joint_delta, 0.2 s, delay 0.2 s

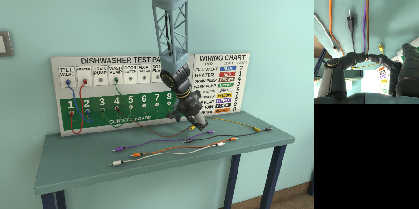R joints -37 71 -38 107 20 22 11, 642 -72 52, -4 -51 -86, 98 -20 7, 5, tips 0 -14 158, 30 104 172, 0 14 160, -30 104 172. Torso joints 706. Camera 118 626 450, 70 -62 -34, -66 -75 3

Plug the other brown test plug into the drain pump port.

R444461501550470458473495t500508495i500492504m500487493r500492503
